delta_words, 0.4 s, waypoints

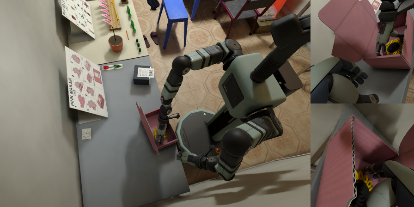R 90 1151 301, -1 100 -3, -24 -3 -97, 81, tips 12 -21 98, 18 96 101, 4 100 99, -11 99 97. L 202 1018 144, -6 99 13, 96 9 -26, 32, tips 13 -17 105, 17 -62 105, 3 -61 106, -10 -62 102. Base. Camera 1161, 4 91 41, 100 -4 0

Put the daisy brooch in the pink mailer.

R up 56 away 1t500500500i500503498m500499501r500500500 L right 0 tipaway 0 close 1t500500500i500500500m500499500r500500500
